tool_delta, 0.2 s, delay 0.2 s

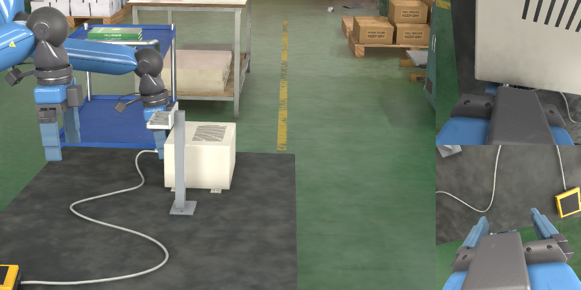R -291 433 1306, 7 100 -1, -15 0 -99, 94. L -127 577 1700, 18 98 -2, -9 0 -100, 32. Camera 614, 0 31 95, 100 0 0

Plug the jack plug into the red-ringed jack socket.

R500500500 L495499481500501500527
